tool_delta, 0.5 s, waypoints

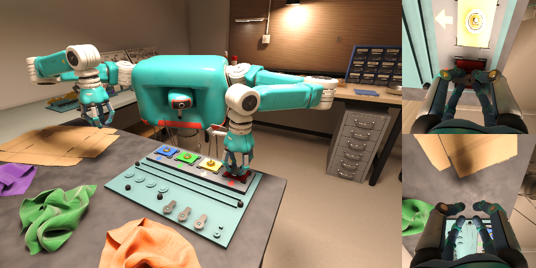R -352 279 646, -1 100 0, 97 1 25, 23, tips 0 -19 123, 19 0 123, 0 18 123, -19 0 124. L 99 374 499, -1 100 -1, -34 1 94, 19, tips 0 15 123, 16 0 123, 0 -17 123, -16 0 122. Base. Camera 1221, -1 46 89, 100 3 0

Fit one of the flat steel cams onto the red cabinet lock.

R500500500500500500501t500500500i500500500m500500500r499500500 L500500501500500500505t500503500i503500500m500497500r497500500 B500500500
